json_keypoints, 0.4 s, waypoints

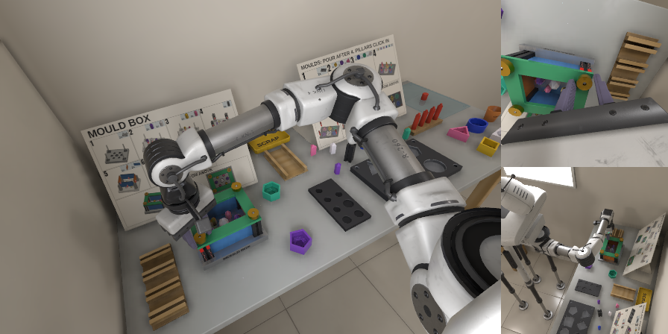R 599 274 107, 0 0 -100, -42 91 0, 35. Base. Camera 237 259 597, 70 -25 -67, -43 -90 -11
{"arm": {"points": [598.9, 274.3, 226.7, 610.0, 249.2, 106.7, 587.4, 298.8, 106.6]}, "base": [0.0, 0.0, 0.000]}

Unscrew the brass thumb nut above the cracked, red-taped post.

{"arm": {"points": [599.4, 273.8, 226.1, 584.9, 250.6, 106.1, 613.3, 297.2, 106.1]}, "base": [-0.1, 0.0, 0.000]}
